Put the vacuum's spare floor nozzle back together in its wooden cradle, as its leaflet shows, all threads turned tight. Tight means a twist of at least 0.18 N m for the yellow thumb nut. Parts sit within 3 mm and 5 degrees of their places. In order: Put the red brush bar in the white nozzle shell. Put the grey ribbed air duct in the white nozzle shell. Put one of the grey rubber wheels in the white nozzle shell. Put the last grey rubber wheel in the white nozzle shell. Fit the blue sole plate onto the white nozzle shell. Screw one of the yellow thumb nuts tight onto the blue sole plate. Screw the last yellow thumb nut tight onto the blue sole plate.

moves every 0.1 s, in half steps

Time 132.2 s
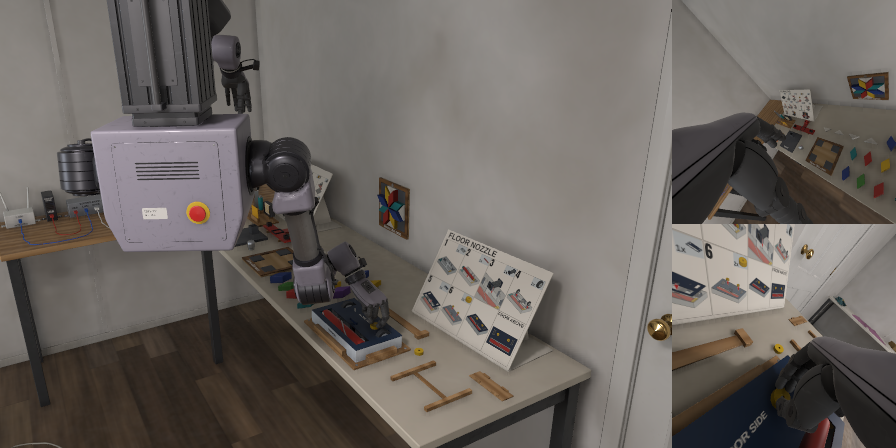C520 R522721642502600500575498434011t510536621i522560623m505565624r488542556l472540551e480660581 L422572710500600500499500400096t515512623i526395624m505394625r484394622l460398603e389582640

R495508494498526502500m500482493
Rt509528487i499487496
Rt510529486i499487495
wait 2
Rt510528487i499489495
Rt508517494i500496498m500490496r500499503l500499502
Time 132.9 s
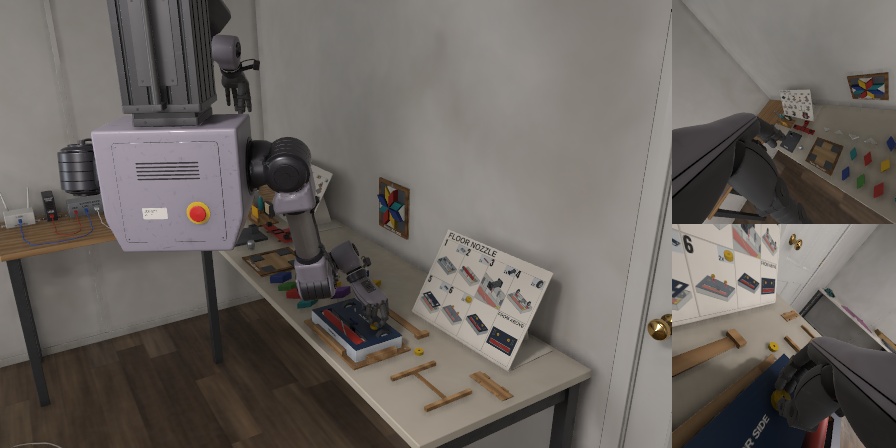C520 R522721642502600499570498428010t508536622i521558624m505564624r488543556l472540551e481659584 L423571710500600500499500400096t515512623i526395624m505394625r484394622l460398603e389582640

Rt506498501i501506501m500500499r500499506l500499504
Rt507487503i501512502m500506501r500500507l501498508
Rt505485502i501513502m500507501r500499506l501498506
R496510498500502500500t505483503i501513502m500508502r500499505l500499504
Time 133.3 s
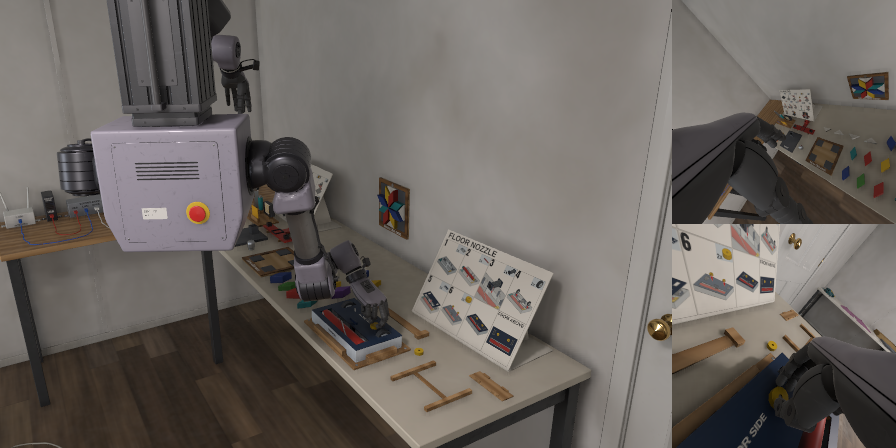C520 R522721641502600499569498428016t512535622i522565625m505567624r488542562l473538557e480659583 L422572710500600500499500400096t515512623i526395624m505394625r484394622l460398603e389582640

Rt504481503i500504501m500503501
Rt505481503i500499500r500499502l500500501
Rt505481503m500499500
Rt500499500
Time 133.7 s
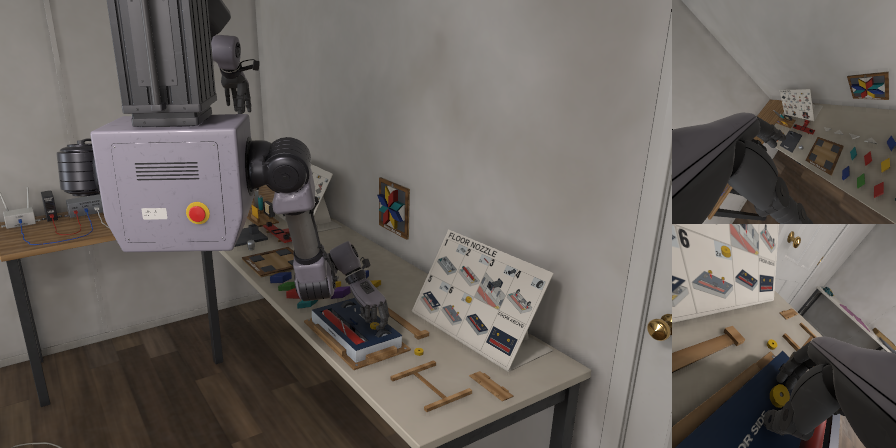C520 R521722642502600499569498427039t517517625i523572626m505571625r489540566l473538559e480659584 L422572710500600500499500400096t515512623i526395624m505394625r484394622l460398603e389582640

Rt498506500
Rt497508500
Rt498506500
R500502500500484502500
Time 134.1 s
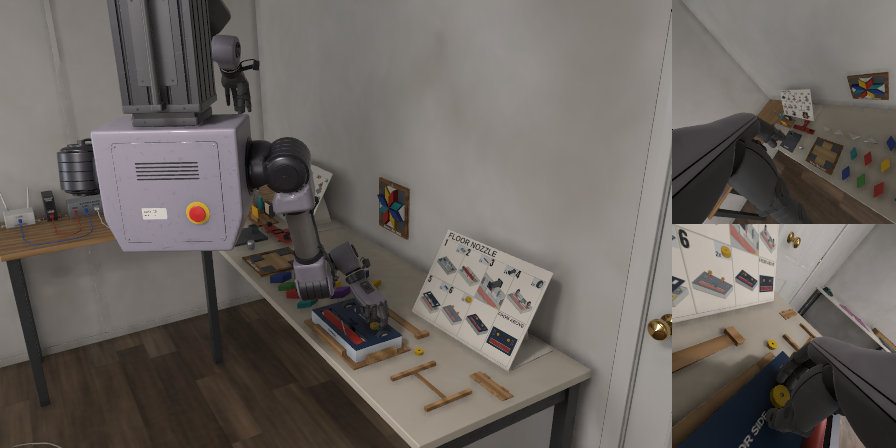C520 R521722642502600499569498427035t516521625i523571626m505571625r489540566l473537560e480659584 L422572710500600500499500400096t515512623i526395624m505394625r484394622l460398603e389582640

R500502498500442502500t499503499
R500502496500404500500t500501499
R498502496500386500500
R498500500502398500500t500500501i500499500m500499500
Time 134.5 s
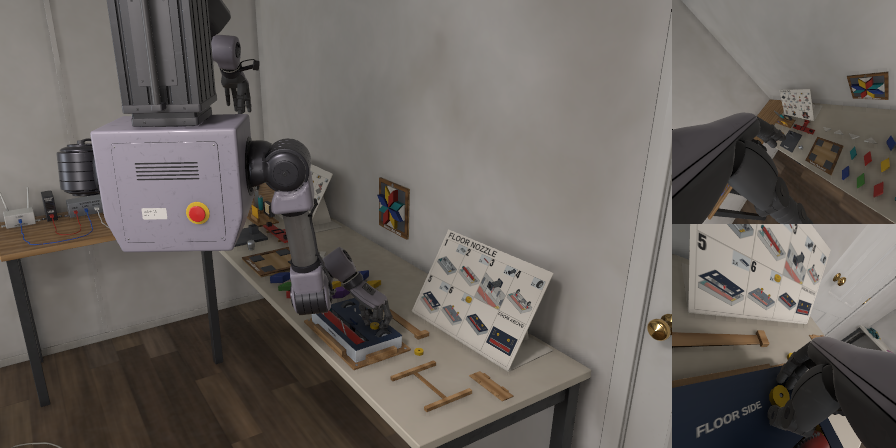C520 R521722641501600499597498475031t515524624i523571625m505571625r489540566l473537560e478662569 L422572710500600500499500400096t515512623i526395624m505394625r484394622l460398603e389582640

R500500500502438500500t500504499i500497499m500497499r500500499l500500499
Rt501512498i499493499m500494498r500500497l500500498
Rt502525492i499487497m500488496l500500497
R500500500500498498500t504534486i499483495m500484494r500500497
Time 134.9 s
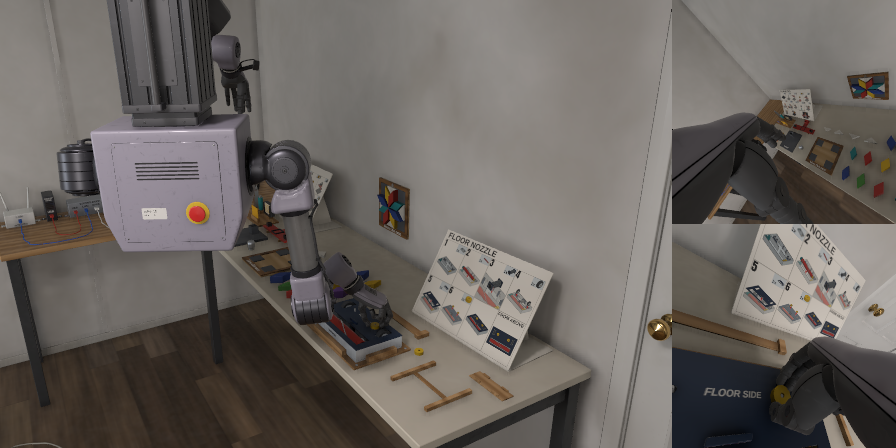C520 R521722642501600500600499502021t516530623i522565625m505567624r489540564l473537558e479663561 L422572710500600500499500400096t515512623i526395624m505394625r484394622l460398603e389582640

Rt504533485i499484494m500484493r500500497l500500498
R502500498500506500500t503533485i499483494m500483493l500500498
R502500498500528500500m500482493r500500497l500500498
R502500498500548500500r500500497l500500498
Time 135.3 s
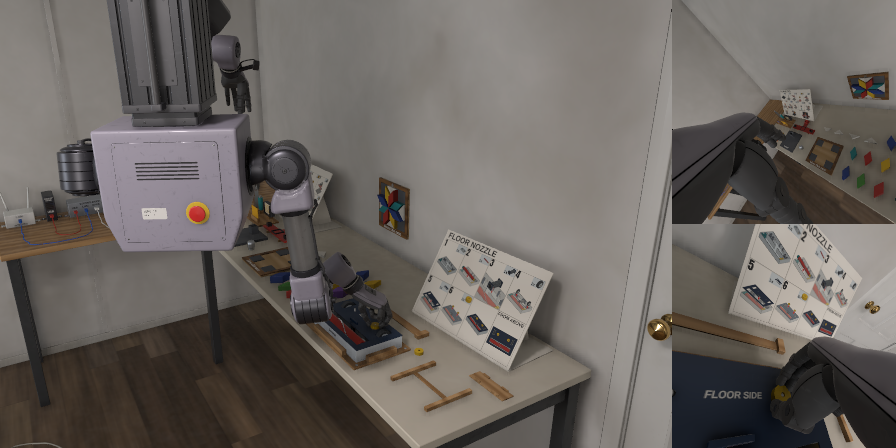C520 R521722642502600500600498495018t515531623i522564624m505566624r489540561l473537555e479662563 L422572710500600500499500400096t515512623i526395624m505394625r484394622l460398603e389582640

R502500498500556500500l500501498
R504500496500558500500t506533485r500501497l500501498
R503500494498554500500
R501500492498550500500t511533485i499487495m500480491l500501498
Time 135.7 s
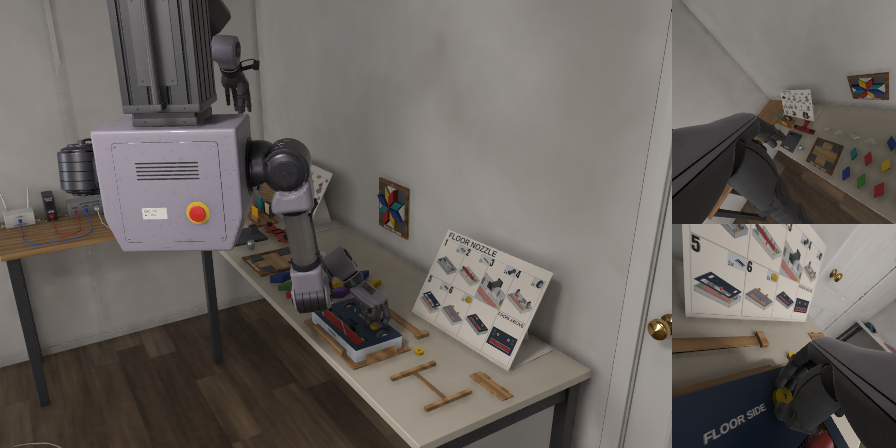C520 R522722643502600500591499458017t509532623i522560624m505567625r488541557l473538553e479661574 L422571710500600500499500400096t515512623i526395624m505394625r484394622l460398603e389582640

R499504490498550500500t512533485i499489496r500501499
R497510490498544500500t508531486i499487496m500482493r500502499
R495510490498536502500
R493510491498528502500t510531485l500501499
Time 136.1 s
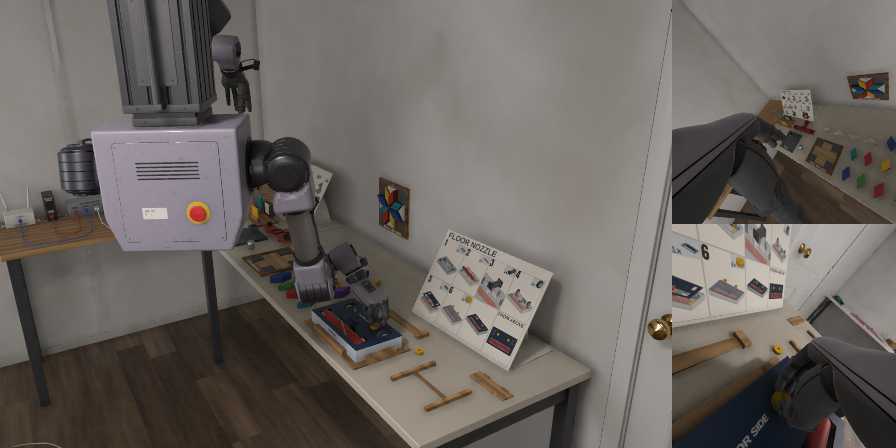C520 R523721642503600500574498433009t508536622i521556623m505564624r488543556l472539551e480659582 L423571710500600500499500400096t515512623i526395624m505394625r484394622l460398603e389583640

hold
R491510491
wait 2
Rt511530487i499491496
Rt510519493i500498498m500490496r500499503l500499503
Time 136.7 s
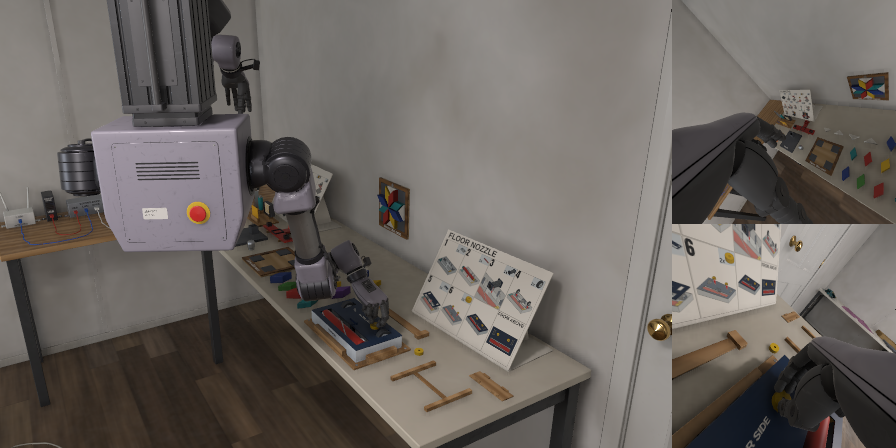C520 R523721642503600500570498429008t507536622i521555623m505564624r488543556l472540551e481659583 L423571710500600500499500400096t515512623i526395624m505394625r484394622l460398603e389582640

Rt506499500i501509501m500501499r500499505l500499505
Rt504488502i501515502m500507501r500497508l501498508
R493510493498502502500t505486502i501515502m500508501r500498507
Rt506483503i501512502m500508502r500499505
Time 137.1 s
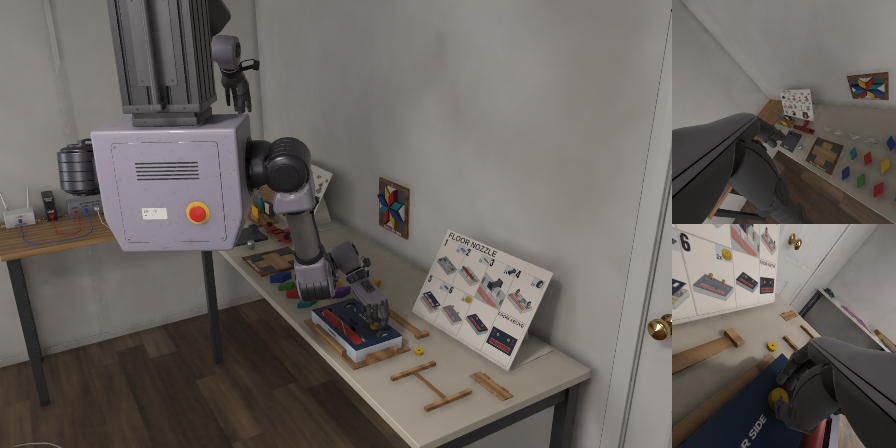C520 R522721641502600499569498428022t512533622i523570625m505570625r489540564l473538559e481659583 L422572710500600500499500400096t515512623i526395624m505394625r484394622l460398603e389582640

Rt506483503i500504501m500502501r500500503
Rt507482503i500499500l500500501
Rt506481503m500499500
Rt503489502
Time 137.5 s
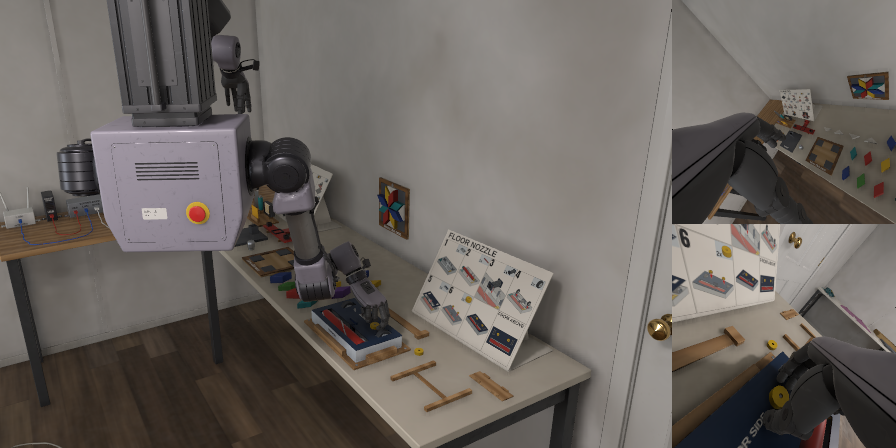C520 R522722641501600498569498428040t519515625i523571625m505570625r489540566l473538560e481659583 L422572710500600500499500400096t515512623i526395624m505394625r484394622l460398603e389583640

Rt498503500
Rt496508499
Rt496509499
R500502500500488500500t497507499m500502500
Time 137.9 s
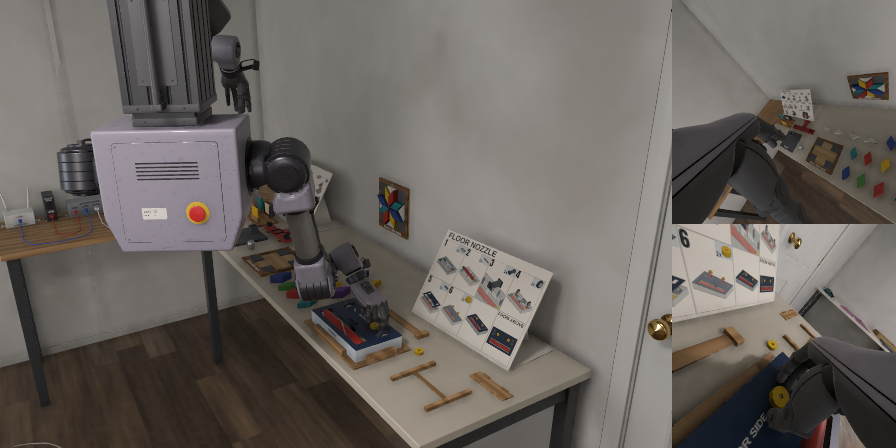C520 R522722641502600498570498428033t515522624i523571625m505570625r489540566l473538560e480659584 L422572710500600500499500400096t515512623i526395624m505394625r484394622l460398603e389582640

R498502500502450502500t499502500
R498500500502414502500
R498500498500396500500t501499500
R498500500500392498500m500499500
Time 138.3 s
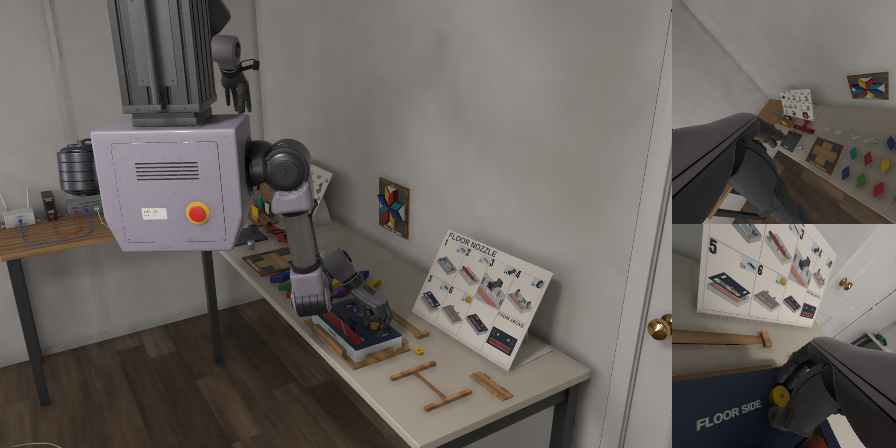C520 R521722641501600499596499472033t514523624i523571625m505572625r489540566l473538560e479662570 L422572710500600500499500400096t515512623i526395624m505394625r484394622l460398603e389582640

R498500500502394500500
R500500500502390500500
R500500498502390500500
R498500498502406500500t500501500i500499500m500499500
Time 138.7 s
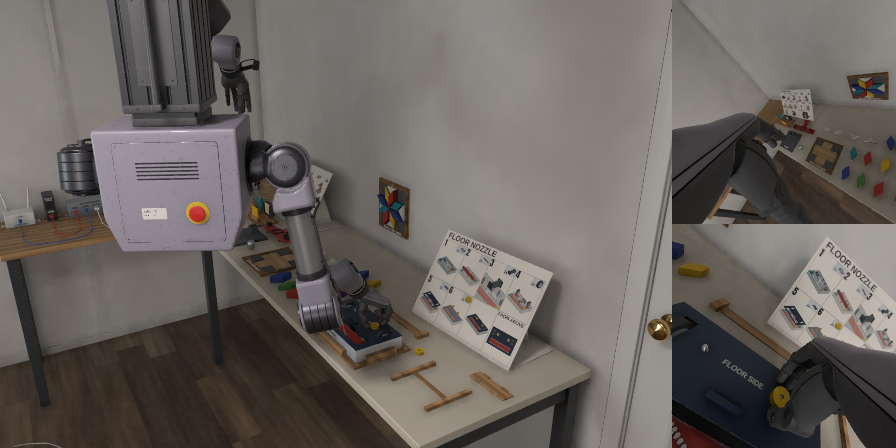C520 R521722641502600500588499547032t515523624i523571625m505571625r489540566l473538560e484661550 L422572710500600500499500400096t515512623i526395624m505394625r484394622l460398603e389582640

R498500498502446500500t500504500i500498500m500498500r500500499l500500499
Rt500512498i500494499m500495499r500500497l500500498
Rt502524493i499488497m500489496l500500497
Rt504535485i499482494m500483493r500500497
